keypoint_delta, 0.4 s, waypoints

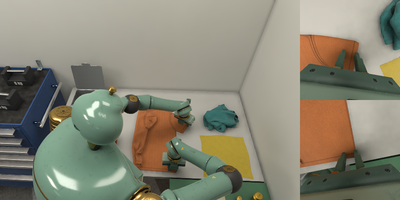R 106 1117 547, 0 100 -1, 100 0 -7, 25. L 200 1115 835, 17 96 24, 81 0 -59, 28. Base. Camera 1131, -1 74 68, 100 1 0

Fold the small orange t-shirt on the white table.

R499502500507501500491501501 L499503502492501505505501495
